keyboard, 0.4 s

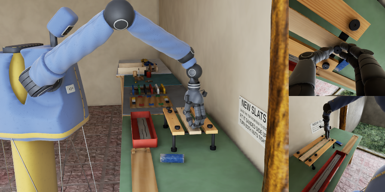R 232 508 1535, 0 100 0, 52 0 -85, 16, tips 0 -21 176, 15 18 177, -15 18 177. Base. Camera 650, -1 23 97, 100 3 0

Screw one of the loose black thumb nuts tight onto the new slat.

> d2 e39 x15
